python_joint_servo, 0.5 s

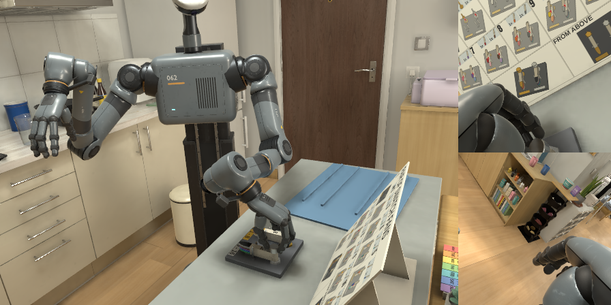R joints 19 38 9 138 41 -115 29, 480 -301 325, 0 1 -100, 100 0 0, 96, tips 17 -13 122, 29 106 123, 6 107 125, -18 107 121. L joints 25 15 -25 86 -13 -109 98, 583 252 67, 0 0 -100, -23 -97 0, 18, tips 17 -28 124, 25 -63 125, 6 -63 125, -13 -41 67. Torso joints 706. Base. Camera 1338 241 596, -93 -10 -34, -8 99 -7
right.servo_j([0.338, 0.670, 0.153, 2.401, 0.716, -2.002, 0.503])
right.gripper.move(0.096)
right.move_thumb(0.017, -0.013, 0.122)
right.move_index(0.029, 0.106, 0.123)
right.move_middle(0.006, 0.107, 0.125)
right.move_ring(-0.018, 0.107, 0.121)
left.servo_j([0.438, 0.264, -0.441, 1.501, -0.220, -1.907, 1.704])
left.gripper.move(0.018)
left.move_thumb(0.017, -0.028, 0.124)
left.move_index(0.025, -0.063, 0.125)
left.move_middle(0.006, -0.063, 0.125)
left.move_ring(-0.013, -0.041, 0.067)
torso.move(0.706)
base.move(0.000, 0.000, 0.000)

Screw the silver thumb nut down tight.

right.servo_j([0.336, 0.670, 0.154, 2.399, 0.716, -2.000, 0.501])
left.servo_j([0.289, 0.474, -0.496, 1.765, -0.063, -1.579, 1.261])
left.gripper.move(0.000)
left.move_thumb(0.019, -0.049, 0.117)
left.move_index(0.024, -0.053, 0.120)
left.move_middle(0.006, -0.052, 0.120)
left.move_ring(-0.013, -0.041, 0.062)
